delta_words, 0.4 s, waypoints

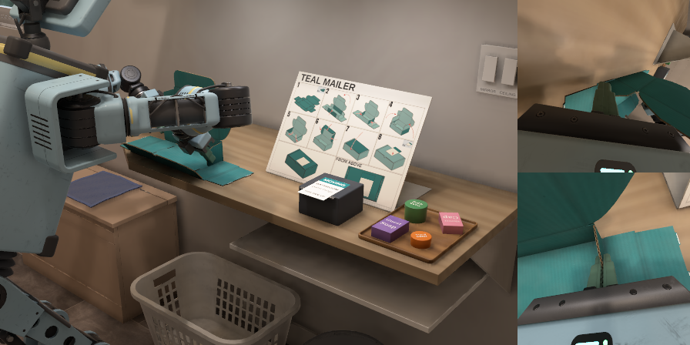R -154 709 1825, 41 80 44, 73 0 -69, 2. L -324 704 2075, 54 67 -51, 48 -74 -46, 0. Base. Camera 738, -1 38 92, 100 2 0

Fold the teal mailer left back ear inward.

R down 20 near 1 tipnear 1 tipleft 1 close 2 L right 13 down 4 near 21 tipaway 2 ccw 1 tipright 2 B500500500
